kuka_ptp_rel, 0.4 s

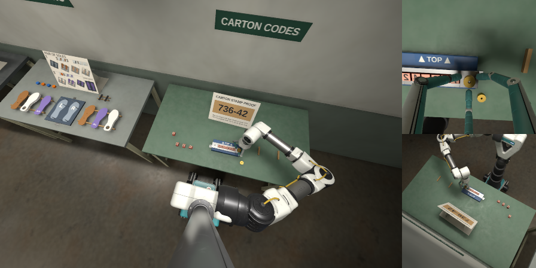R joints 63 57 -79 115 -109 85 -6, 401 -193 69, 0 0 -100, -44 -90 0, 37, tips 0 -25 200, 21 13 199, -22 12 200. Torso joints 421. Base. Camera 40 5 1121, 37 10 -93, 24 -97 -1

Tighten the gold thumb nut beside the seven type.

PTP_REL {A1 3.80, A2 0.01, A3 -4.73, A4 -0.02, A5 0.93, A6 -1.88, A7 -49.23}
GRIP(36.9)
